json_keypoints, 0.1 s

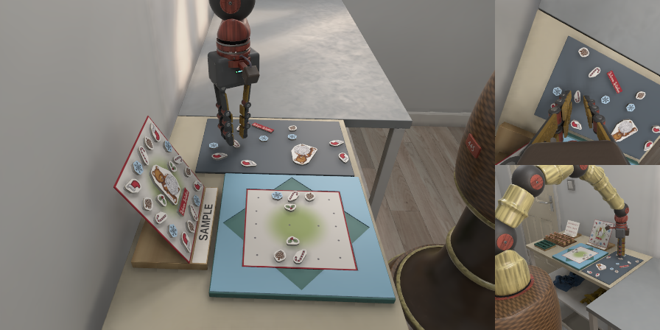R 734 32 45, 0 1 -100, -85 -52 0, 26. Camera 655 709 495, 6 -78 -63, -100 -8 0
{"arm": {"points": [734.8, 31.5, 165.3, 753.9, 44.2, 45.3, 714.8, 20.4, 45.3]}}

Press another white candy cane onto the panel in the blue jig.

{"arm": {"points": [733.6, 32.8, 165.8, 753.0, 45.0, 45.8, 713.9, 21.1, 45.8]}}
